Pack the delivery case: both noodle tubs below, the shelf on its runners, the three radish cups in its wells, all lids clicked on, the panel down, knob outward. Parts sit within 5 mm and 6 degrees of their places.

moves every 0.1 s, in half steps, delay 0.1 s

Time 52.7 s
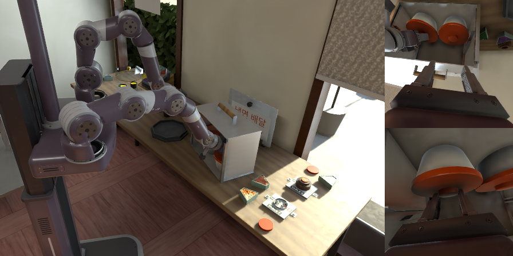C533 R554715540561566544441500581045e482624488 L508673563574565519474500597064e439572545

R498498498
hold
hold
R498500498500500500519 L493514484499504506500
R496500497 L486532467498508512500
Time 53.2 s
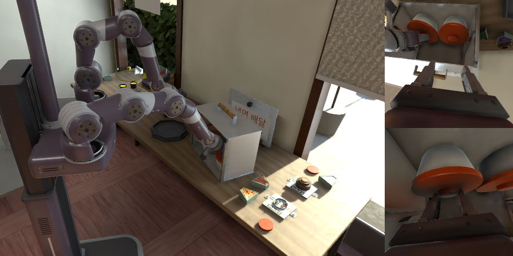C533 R555715540561565544441500581045e482625488 L508673563574565519474500597064e439572545

R486492489 L476554443495512519500
R473482481 L467570425493516525500
R459472470 L462580416495520530500
R444470462 L462580416496522532500
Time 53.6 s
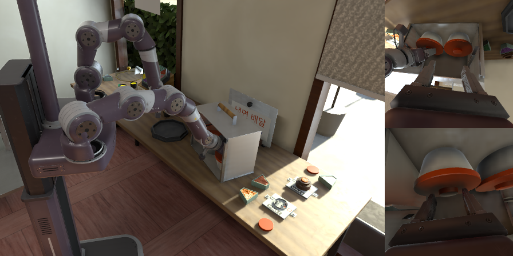C533 R552714538561565544441500581064e482621488 L504683553566574512482500598064e443575542

R429468455 L464576418497522530500
R417470451500498502500 L465570425497520528500
R417470441497500506500 L473554444498516520500
R426470428494504509500 L482534464500512514500
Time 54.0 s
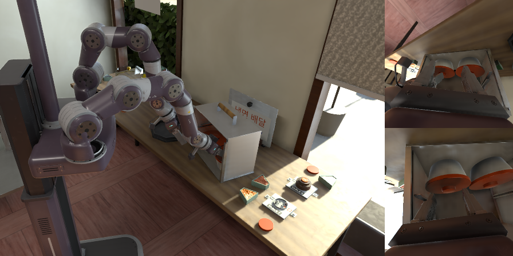C533 R539708530561565545441500581064e480607487 L496700537550587502497500600064e450583535

R446472415489508516500 L489514482
R468476405486512524500
R485478402483516527500
R493480403483518527500
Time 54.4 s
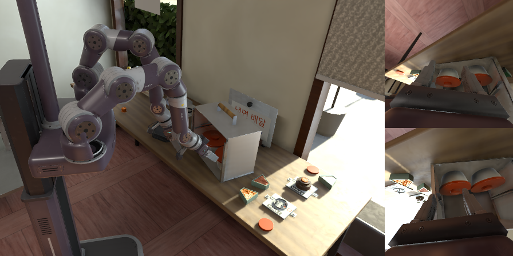C533 R527702513556574537445499583064e478593480 L494705532544590499502500600064e452586532

R498480410483518527500
R498482418485518526500
R497484438488514520500
R495490459494510513500
